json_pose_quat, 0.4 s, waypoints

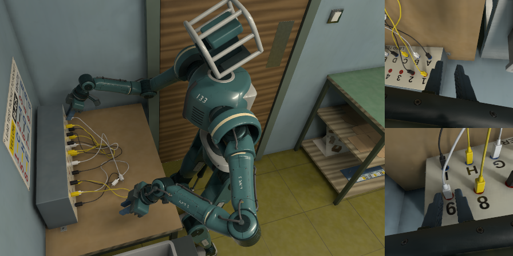R 616 -338 147, 52 -1 -85, 0 100 -1, 22. L 452 233 163, 63 -23 -74, 34 94 -1, 22. Base. Camera 482 843 1176, -28 -65 -70, -94 32 8
{"right": {"position": [0.616, -0.338, 0.147], "rotation": [0.270, 0.000, 0.963, -0.004], "gripper": 0.022}, "left": {"position": [0.452, 0.233, 0.163], "rotation": [0.355, 0.161, 0.918, -0.065], "gripper": 0.022}, "base": [0.000, 0.000, 0.000]}

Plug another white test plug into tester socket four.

{"right": {"position": [0.608, -0.339, 0.168]}, "left": {"position": [0.452, 0.233, 0.164]}}
